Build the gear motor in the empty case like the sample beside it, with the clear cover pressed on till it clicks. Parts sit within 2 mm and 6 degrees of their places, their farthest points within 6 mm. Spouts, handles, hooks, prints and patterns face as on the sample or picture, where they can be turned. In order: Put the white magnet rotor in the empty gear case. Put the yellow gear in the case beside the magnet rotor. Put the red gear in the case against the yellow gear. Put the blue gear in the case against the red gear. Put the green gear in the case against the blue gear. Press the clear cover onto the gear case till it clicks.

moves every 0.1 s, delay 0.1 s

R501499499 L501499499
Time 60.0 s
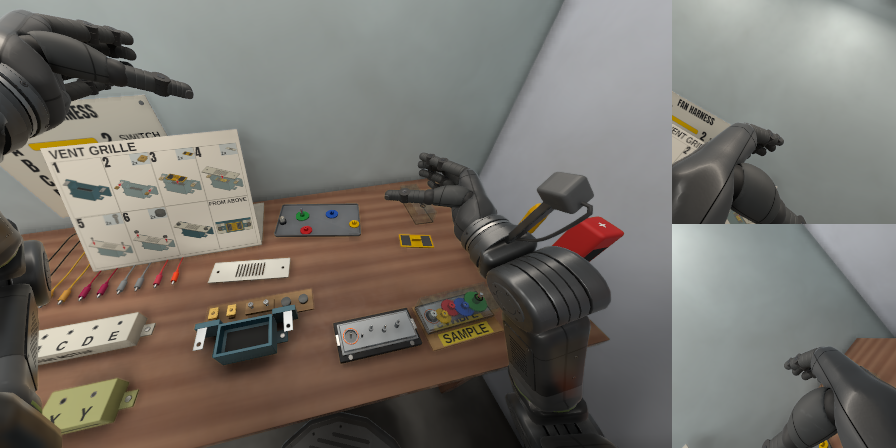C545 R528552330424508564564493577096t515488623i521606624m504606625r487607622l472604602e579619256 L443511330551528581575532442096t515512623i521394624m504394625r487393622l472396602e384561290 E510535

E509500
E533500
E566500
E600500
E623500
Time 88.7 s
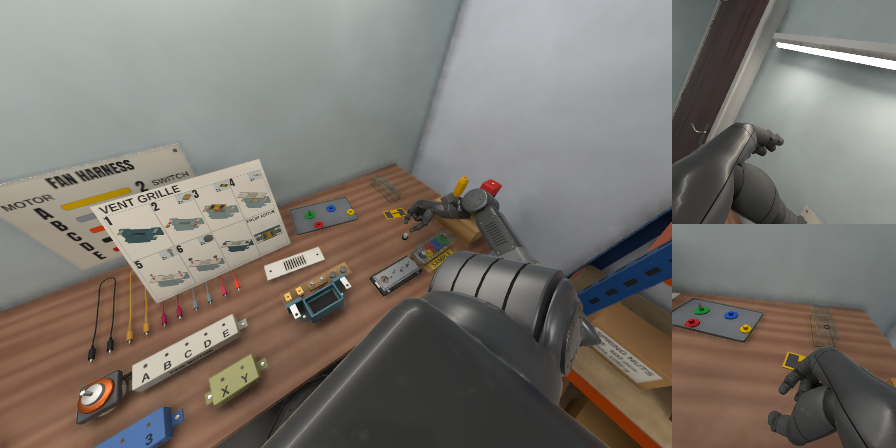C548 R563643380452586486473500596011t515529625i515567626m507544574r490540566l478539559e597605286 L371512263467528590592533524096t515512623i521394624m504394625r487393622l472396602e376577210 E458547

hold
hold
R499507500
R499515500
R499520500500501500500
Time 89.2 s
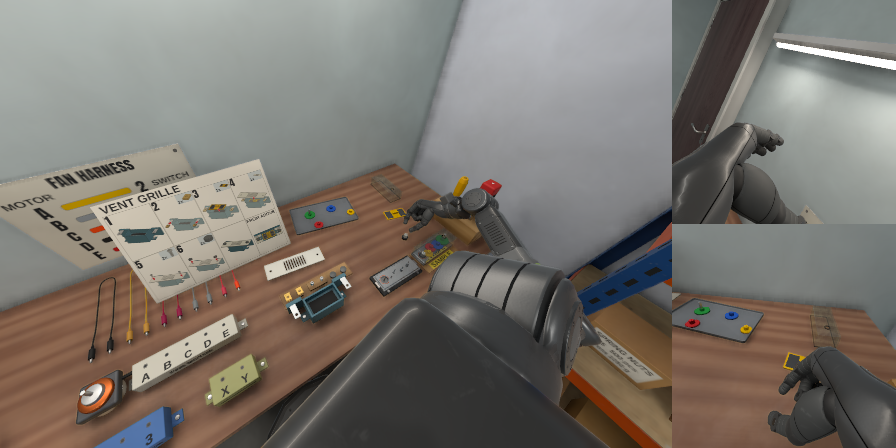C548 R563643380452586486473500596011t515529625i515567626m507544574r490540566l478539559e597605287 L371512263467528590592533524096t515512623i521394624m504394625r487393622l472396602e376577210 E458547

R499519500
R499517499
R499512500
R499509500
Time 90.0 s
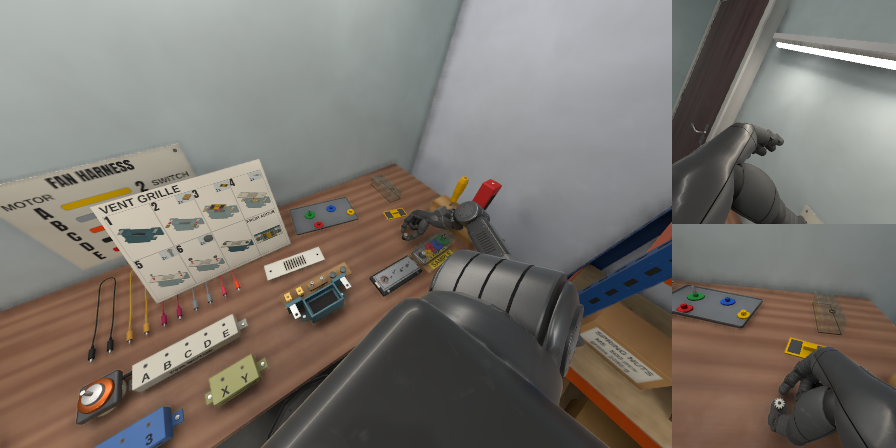C548 R563654380451586486474500596011t515529625i515567626m507544574r490540566l478539559e594609286 L371512263467528590592533523096t515512623i521394624m504394625r487393622l472396602e376577210 E458547

hold
Rt500506500i500497501
hold
Rt500506500i500496500
Rt500505500i501493500
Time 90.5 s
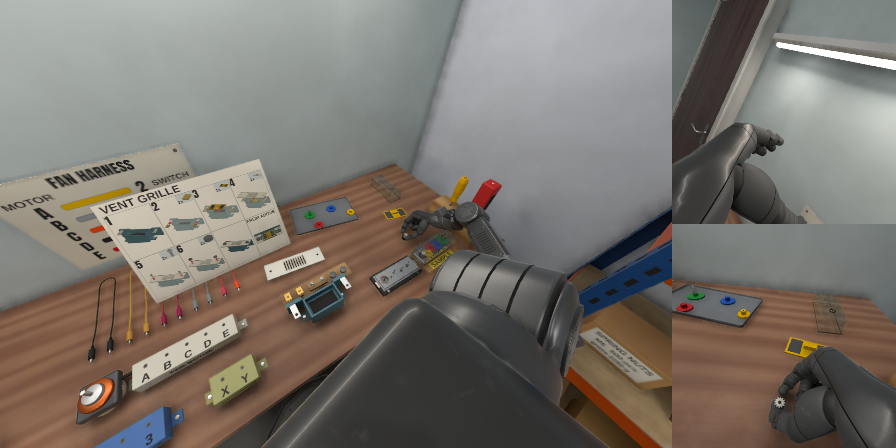C548 R563654380451586487474500596006t515533625i515565626m507544574r490540566l478539559e594609286 L371512263467528590592533524096t515512623i521394624m504394625r487393622l472396602e376577210 E458547

Rt500505500
Rt500505500i501494500
Rt500502499
Rt501506497i501492497m500500499
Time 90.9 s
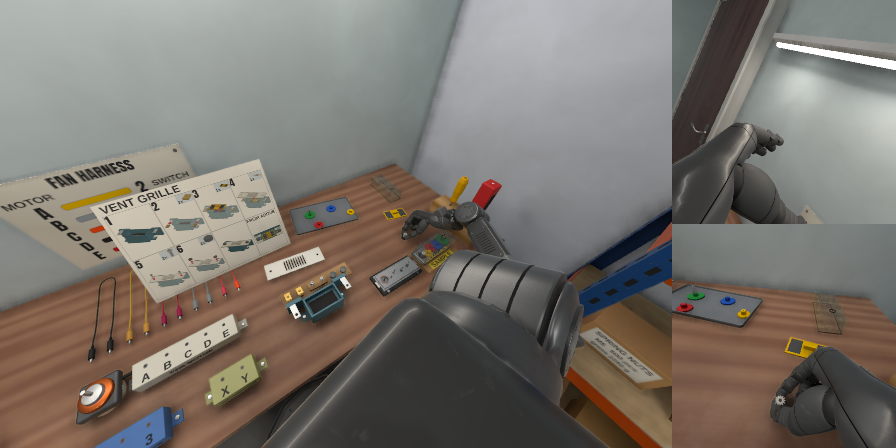C548 R563654380451586487474500596000t515537625i516560627m507544574r490540566l478539559e594609286 L371512263467528590592533524096t515512623i521394624m504394625r487393622l472396602e376577210 E458547

Rt501510496i502488495m500500497r500500497l501501498
Rt501512496i501488495l501501497
Ri501489496m500500497r500500497
Rt501511497m500500497r500500497l501500498
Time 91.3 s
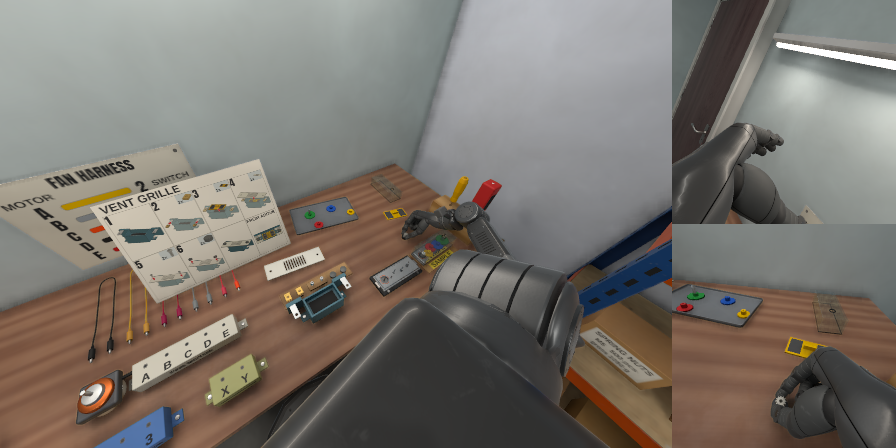C548 R563654380451586487474500596000t515537624i516558626m507544572r490540564l479539557e594609286 L371512263467528590592533523096t515512623i521394624m504394625r487393622l472396602e376577210 E458547

Rm500500497r500500497l500500498
hold
Rm500500497r500500497l500500498
R499497500
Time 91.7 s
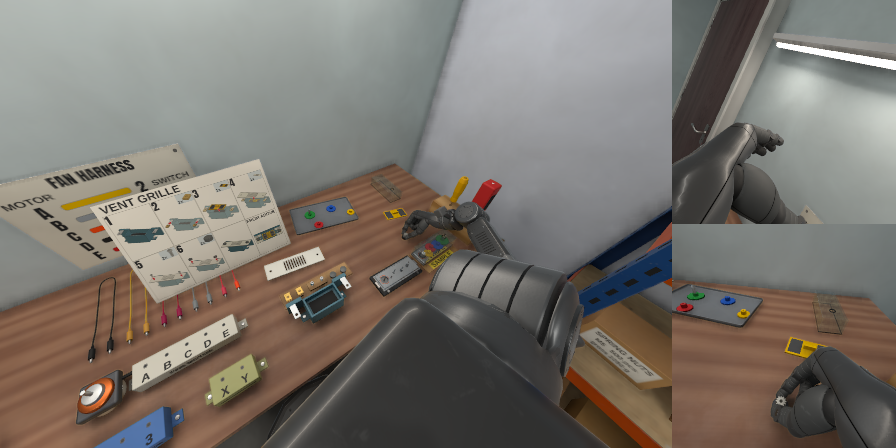C548 R563654380451586487474500596000t515537625i516558626m507544568r490540560l479539555e594609286 L371512263467528590592533524096t515512623i521394624m504394625r487393622l472396602e376577210 E458547

R498489500500499500500m500500497r500501497l500501498
R494479497500498500500
R483474488500492500500m500500497l500501498
R472474477501487499500r499501499
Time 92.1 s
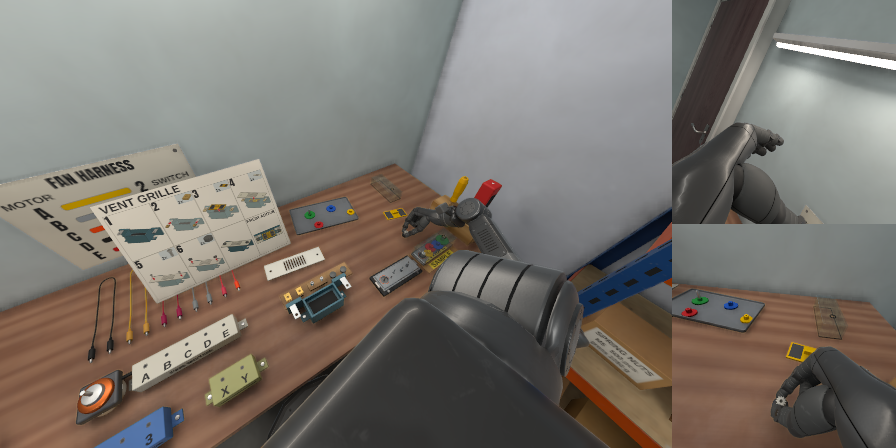C548 R562650379452586486472500596000t515537625i516558626m507544565r490541557l478540552e595608286 L371512263467528590592533523096t515512623i521394624m504394625r487393622l472396602e376577210 E458547

R467478467500483499500
R467483461500481500500
R469487458500480500500m500501499r500502499l500501499
R470490456500480501500
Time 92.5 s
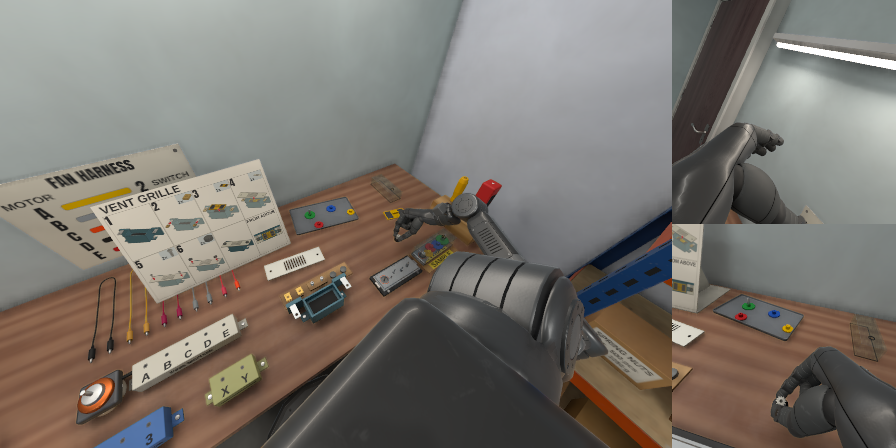C548 R550642366457587476451500587000t515537625i516558626m507544563r490541556l478541551e597606282 L371512263467528590592533524096t515512623i521394624m504394625r487393622l472396602e377577210 E458547

R473492455499481500500
R476495454499481500500
R479498453499481500500
R482501455500481501500
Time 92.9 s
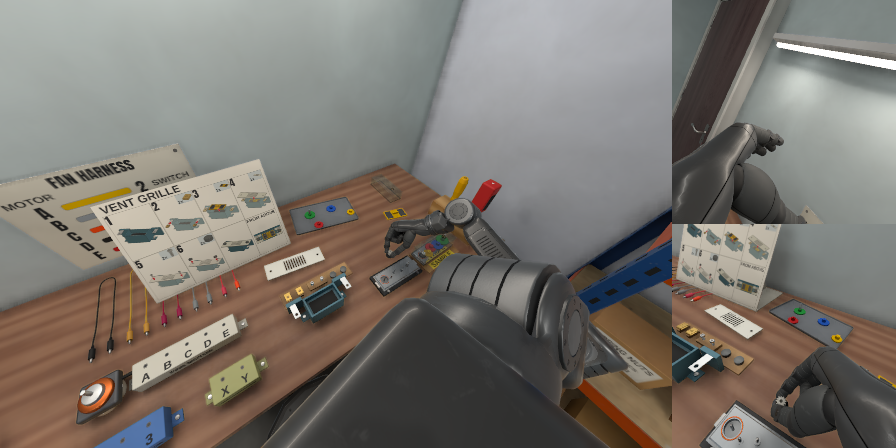C548 R540639348465587465430500571000t515537625i516558626m507545563r490543556l478542550e599605276 L371512263467528590592533524096t515512623i521394624m504394625r487393622l472396602e376577211 E458547

R488506464500485501500
R493510476500490500500
R497508489499495500500
hold
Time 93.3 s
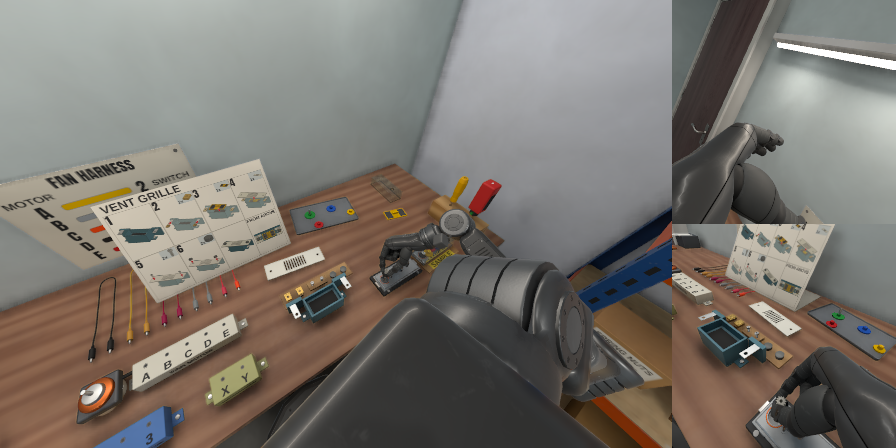C548 R536642334472587460418500557000t515537625i516558626m507545563r490543556l478542550e599605271 L371512263467528590592533524096t515512623i521394624m504394625r487393622l472396602e377577211 E458547

R499500500
hold
hold
hold
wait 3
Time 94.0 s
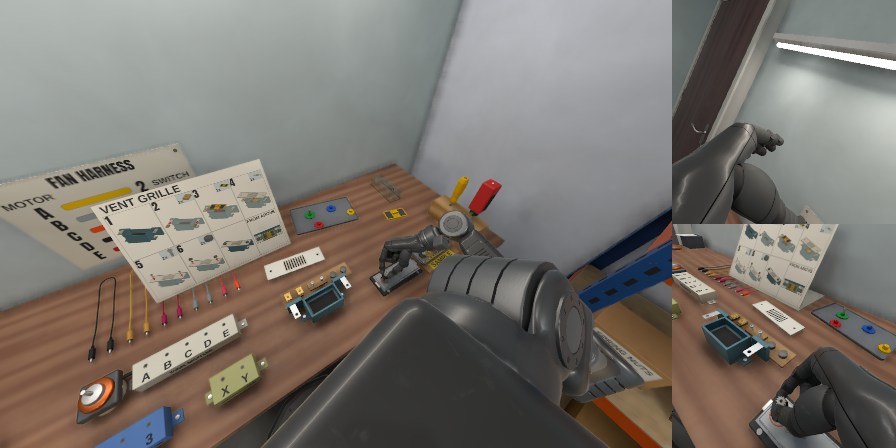C548 R536643334472587459418500557000t515537625i516558626m507545563r490543556l478542550e599605271 L371512263467528590592533524096t515512623i521394624m504394625r487393622l472396602e377577211 E458547

hold
R500500501
hold
hold
R499499501
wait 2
R499501500
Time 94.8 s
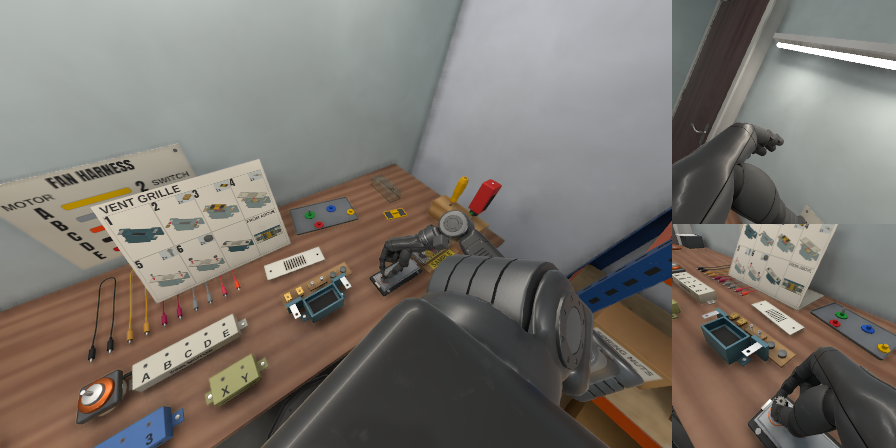C548 R537643334472587459418500557000t515537625i516558626m507545563r490543556l478542550e599605271 L371512263467528590592533524096t515512623i521394624m504394625r487393622l472396602e377577211 E458547

R499503500
R499505500
R499505500
R499505501
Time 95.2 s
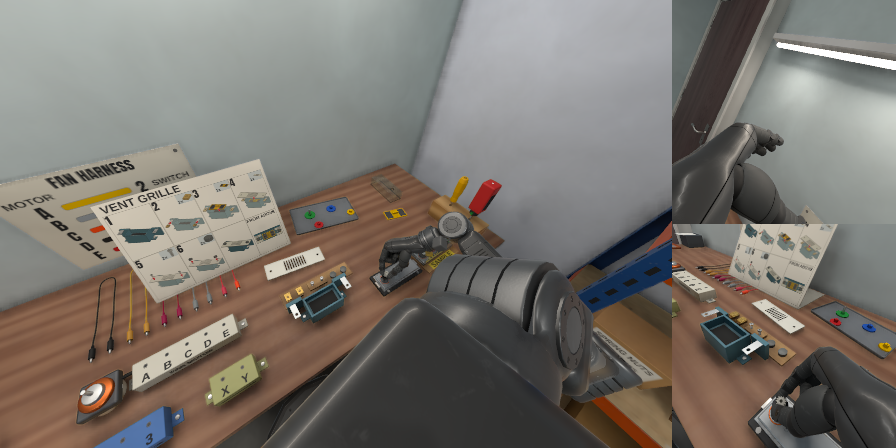C548 R537644334472587459418500557000t515537625i516558626m507545563r490543556l478542550e599605271 L371512263467528590592533524096t515512623i521394624m504394625r487393622l472396602e377577211 E458547

R499504501
R499503501
R499503500
R499505500
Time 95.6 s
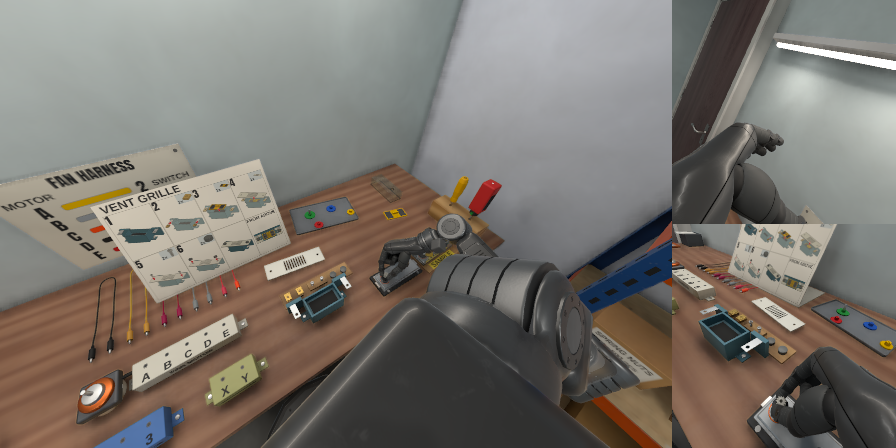C548 R536646334472587459418500557000t515537625i516558626m507545563r490543556l478542550e598606271 L371512263467528590592533524096t515512623i521394624m504394625r487393622l472396602e377577211 E458547

R499506500
R499506500
R499505500
R499505501
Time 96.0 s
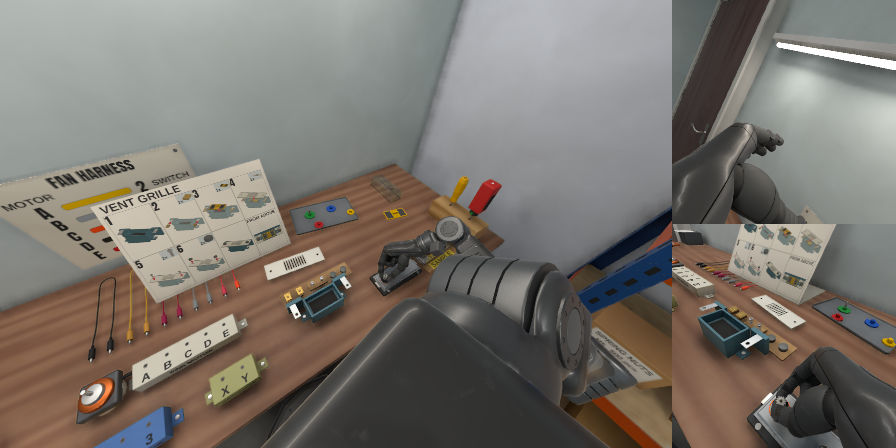C548 R536648334472587459418500557000t515537625i516558626m507545563r490543556l478542550e598606270 L371512263467528590592533524096t515512623i521394624m504394625r487393622l472396602e376577211 E458547

R499506501t502511496i502489497
hold
R499502500
hold
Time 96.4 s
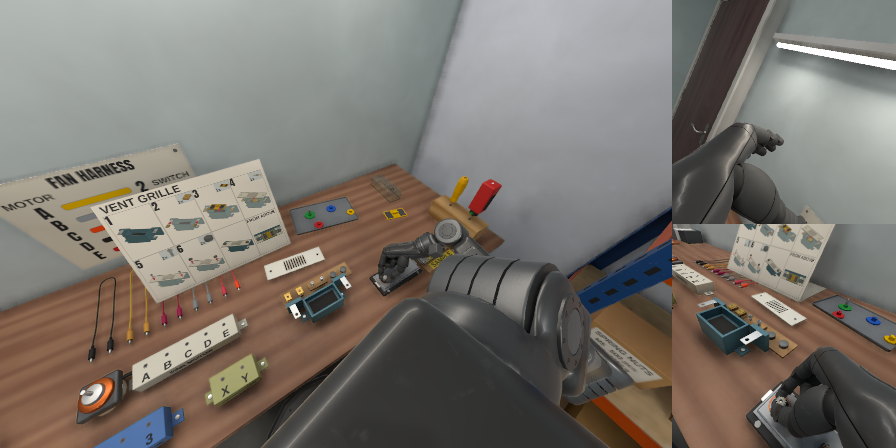C548 R536650334472587459418500557000t515538624i516557626m507545563r490543556l478542550e597607271 L371512263467528590592533524096t515512623i521394624m504394625r487393622l472396602e376577211 E458547

hold
Rt501508498i501493498
Rt500505499i500496499m500500501r500500501l500500501
Rt500502500i500498500m500500501r500500501
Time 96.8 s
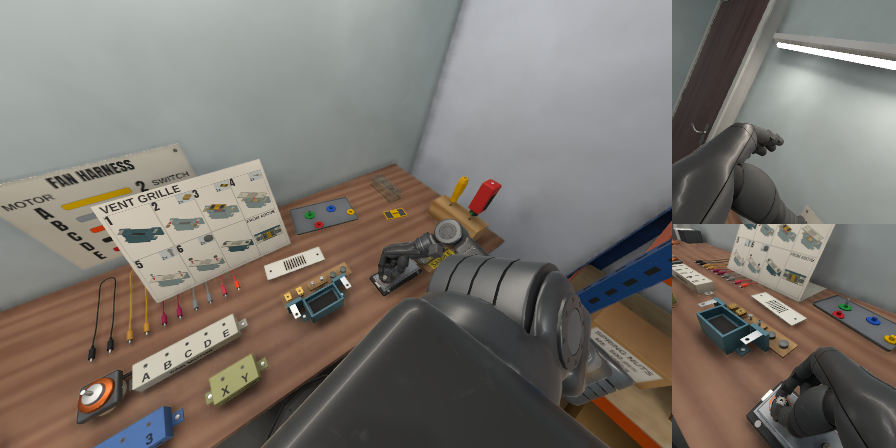C548 R537651334472587459418500557000t516538624i516557626m507545563r490543556l478542550e597607270 L371512263467528590592533524096t515512623i521394624m504394625r487393622l472396602e376577211 E458547

Rt500499500i500501500m500500499r500500499l500500499
Rm500500499r500500499l500500499
Rt500498500i500502500
Rt500497500i500503500
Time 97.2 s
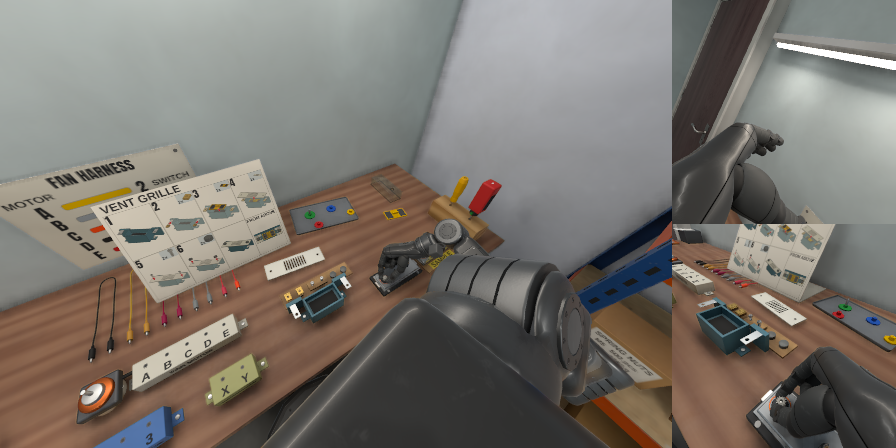C548 R537650334472587459418500557000t516537624i516558626m507545562r490543555l478542550e597607270 L371512263467528590592533524096t515512623i521394624m504394625r487393622l472396602e377577211 E458547

Rt499493500i499507500m500500502r500499502l501500501
Rt499492500i499507499m500500504r500499504l501499503
Rt499491500i499507499m500497506l501498506
Rt498491501i498507500m499500505r500499506l500499504
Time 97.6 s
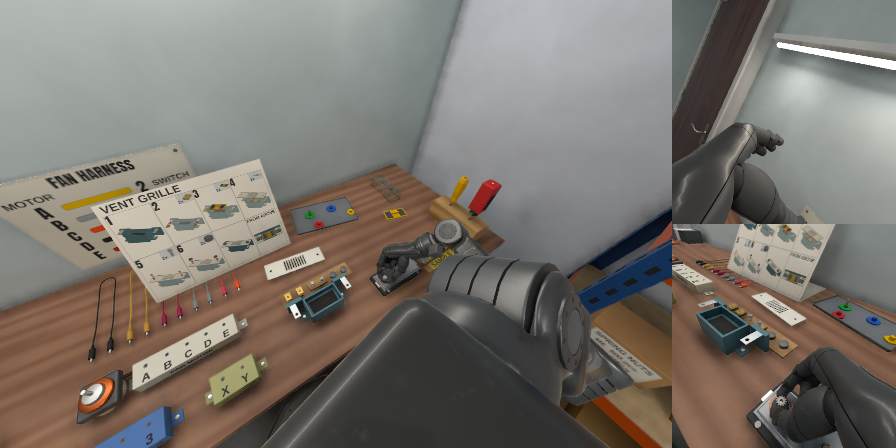C548 R536650334472587459418500557006t516533623i516563625m507544566r490542559l478540553e597607270 L371512263467528590592533524096t515512623i521394624m504394625r487393622l472396602e377577211 E458547

R499499500t498490501i498507500m499500503
R499490501t498491501m500500502r500500503l500500502
R499480504500501500500t498492501i499503501m500500502r500500502
R496474519499506501500t499500500i500498500m500500502r500500502
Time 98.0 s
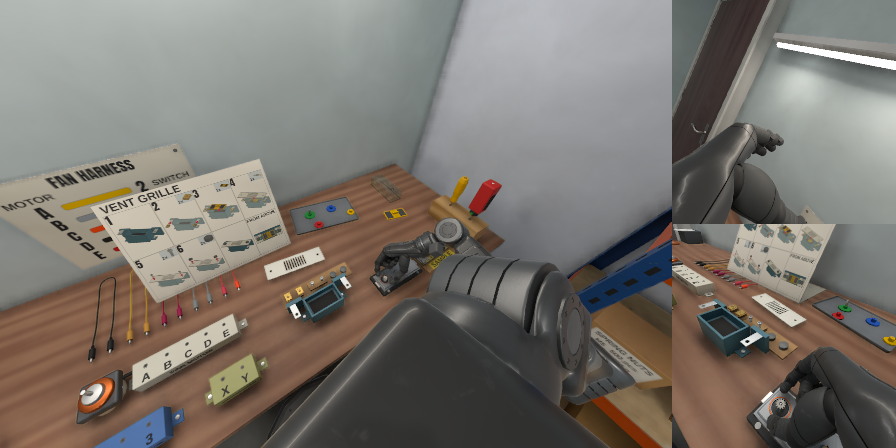C548 R536648334472587459418500557018t515523624i514569625m506544570r490541563l478540556e598607270 L371512263467528590592533524096t515512623i521394624m504394625r487393622l472396602e377577211 E458547

R493477536498511503500t501505500i501496500m500500502l500500502e500498525
R490484550497514504500m500500502r500500502
R490492555497516505500t501504500m500500502r500499501
R490497557497517505500m500500502r500499501l501500501
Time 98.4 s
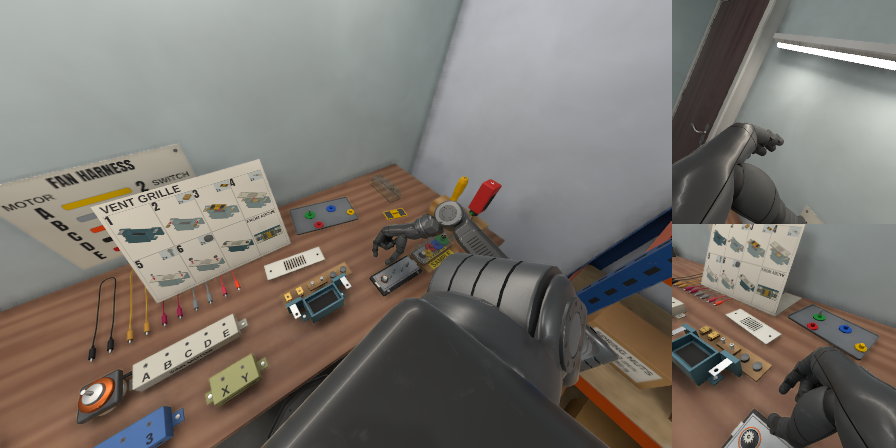C548 R534641349463584461427499568013t515527625i515567625m506543572r490541566l478540558e598606279 L371512263467528590592533524096t515512623i521394624m504394625r487393622l472396602e376577211 E458547

R490499556497517505500m500500502l501499501
R490501555498516504500
R490502555498516504500
R491504555498516504500
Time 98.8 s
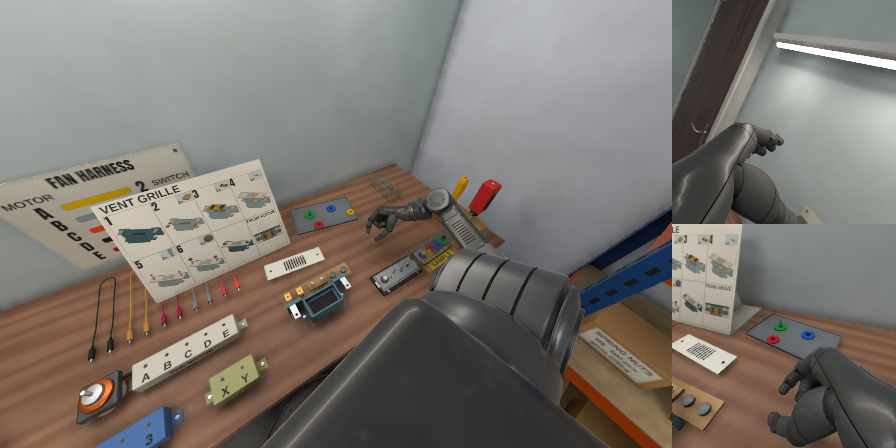C548 R530640371449580467444498583012t515528625i515566625m507543574r490540566l479539559e592608292 L371512263467528590592533523096t515512623i521394624m504394625r487393622l472396602e377577210 E458547

R491505555498516504500
R490506555498516504500
R489507555498516504500
R488509554498516504500
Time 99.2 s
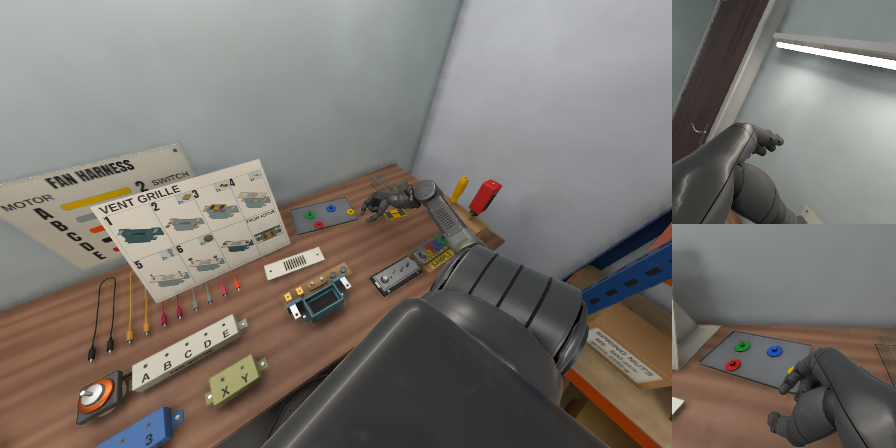C548 R525643396437574478465498594012t515528625i515566625m507543574r490540566l479539560e581610308 L371512263467528590592533523096t515512623i521394624m504394625r487393622l472396602e377577210 E458547

R487511551498515504500
R487513538498512503500
R488514524499508502500
R492510510500504500500
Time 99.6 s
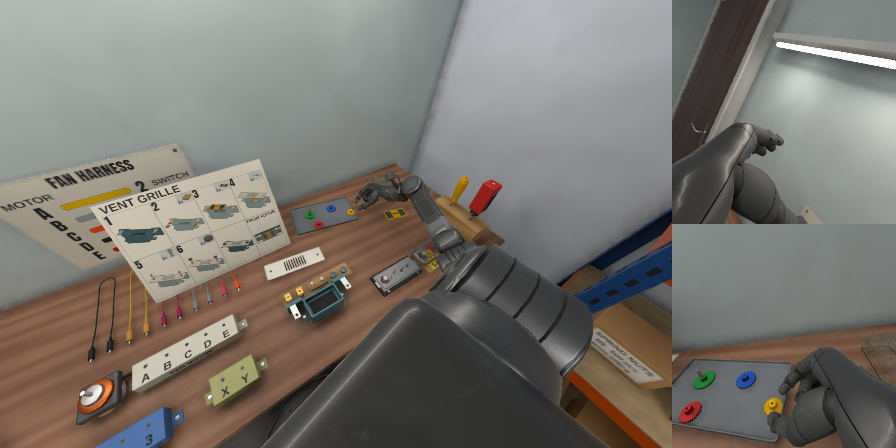C548 R521647411431571485479500598012t515528625i515566625m507543574r490540566l479539560e572609317 L371512263467528590592533523096t515512623i521394624m504394625r487393622l472396602e377577210 E458547

R496504503
hold
hold
hold
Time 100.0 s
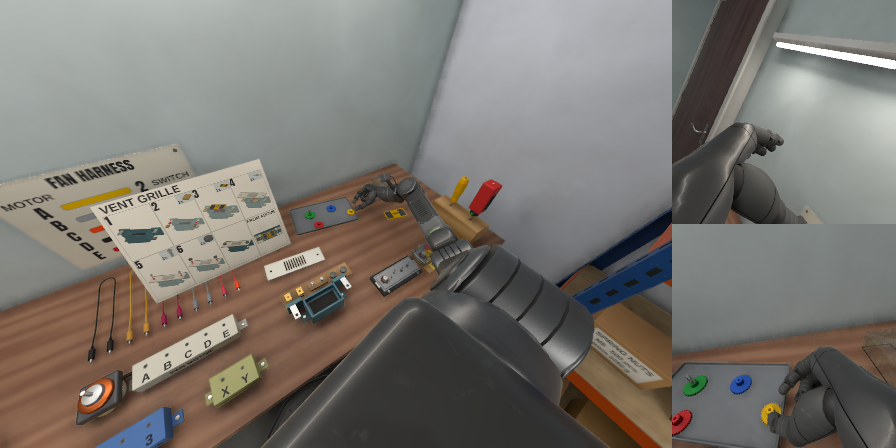C548 R520649413431571487481500598012t515528625i515566625m507543574r490540566l479539560e569610319 L371512263467528590592533523096t515512623i521394624m504394625r487393622l472396602e377577210 E458547

hold
hold
R500498498
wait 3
R494504498500501500500
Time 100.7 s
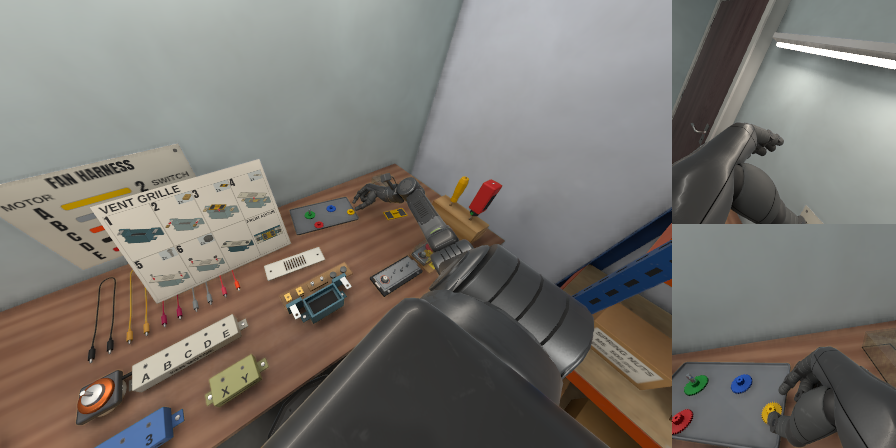C548 R520649413431571487481500598012t515528625i515566625m507543574r490540566l479539560e569610319 L371512263467528590592533523096t515512623i521394624m504394625r487393622l472396602e377577210 E458547

R489510497
R488512497
R492509498
R496508499
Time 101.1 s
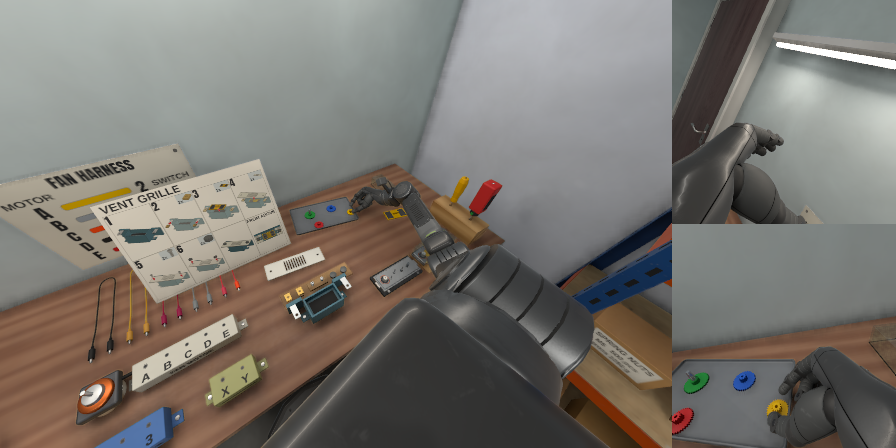C548 R517652412431571488482500598012t515528625i515566625m507543574r490540566l479539560e567612318 L371512263467528590592533523096t515512623i521394624m504394625r487393622l472396602e377577210 E458547

R498507499
R500504500
R500501499
hold
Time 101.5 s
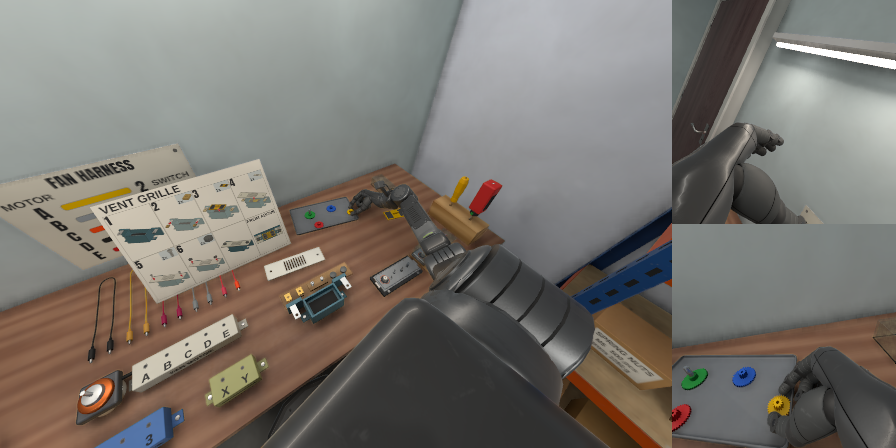C548 R516655412431571488482500598012t515528625i515566625m507543574r490540566l479539560e565612318 L371512263467528590592533523096t515512623i521394624m504394625r487393622l472396602e377577210 E458547

Rt500503500i500499500
Rt500505500i500496500
Rt500505500
Rt500505500i500496500
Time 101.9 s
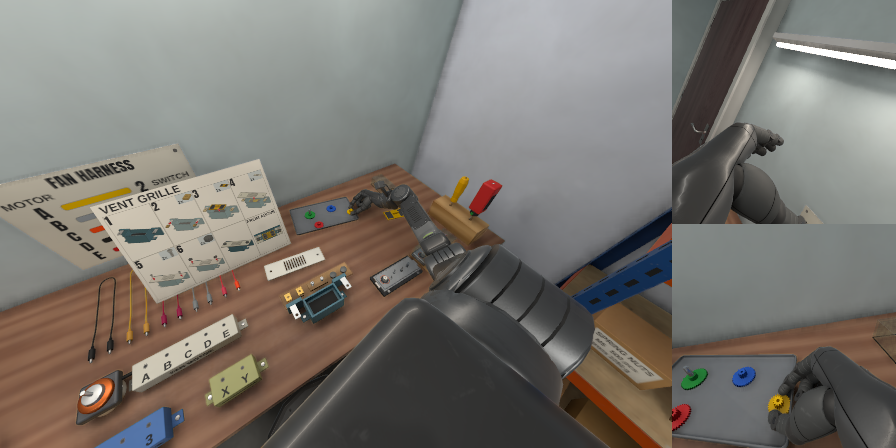C548 R516655412431571488482500598008t515531625i515564625m507543574r490540566l479539560e566612318 L371512263467528590592533523096t515512623i521394624m504394625r487393622l472396602e377577210 E458547

Rt500505500i500496500
Rt499505500i500496500
Rt499505500i499501500
Rt499506500i500501500
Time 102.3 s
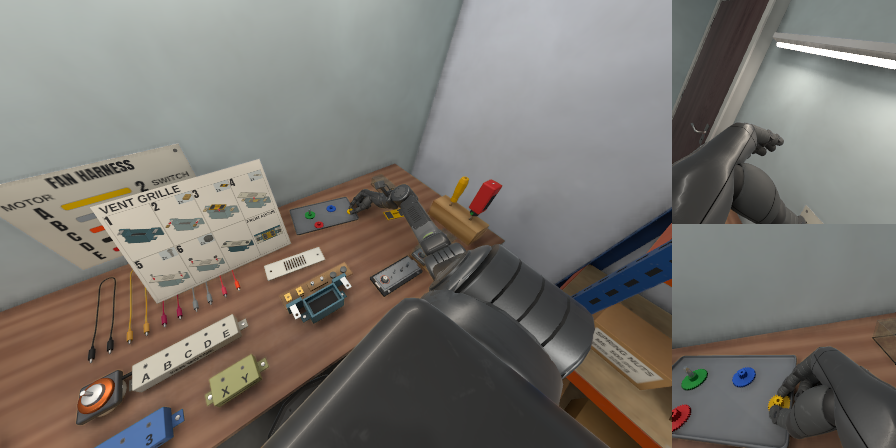C548 R516655412431571488482500598002t516536625i515562626m507543574r490540566l479539560e566612318 L371512263467528590592533523096t515512623i521394624m504394625r487393622l472396602e377577210 E458547

Rt499503499i500496499
Rt500506497i501491498m500500499r500500499l500500499
Rt500510496i502487497m500500497r500500497l500500497
Rl501500497
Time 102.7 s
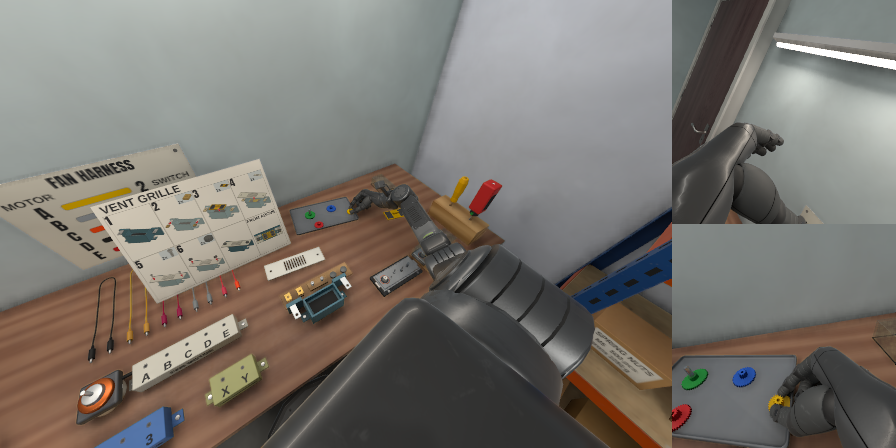C548 R516655412431571488482500598001t516536625i515562626m507544574r490540566l479539559e566612318 L371512263467528590592533523096t515512623i521394624m504394625r487393622l472396602e377577210 E458547

Rt500512496i502487496m500500497r500500497
Rm500500497r500500497l501501498
Rt501513496m500500497r500500497l501500498
Rm500500497r500500497l500500498
Rm500500497r500500497l500500498
hold
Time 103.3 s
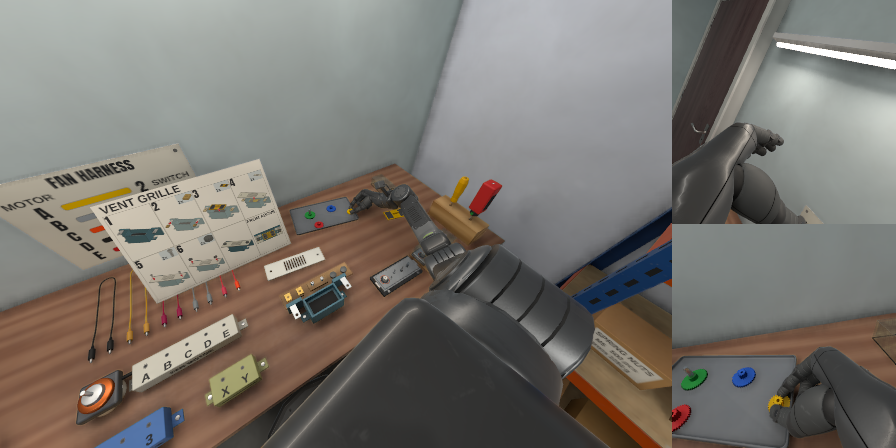C548 R516655412431571488482500598001t516536625i515562626m507544567r491540560l479539554e566612318 L371512263467528590592533523096t515512623i521394624m504394625r487393622l472396602e377577210 E458547

R500494498m500500497r500501498l500501498
R500484497500499500500
R504475488500495500500t500511496i502489496m500500497r499501498
R509474472500490500500t500507497i501492497m500501498r499501499l500501499
R513479456500486500500t500507498i501493498m500501500r499502500l500501500
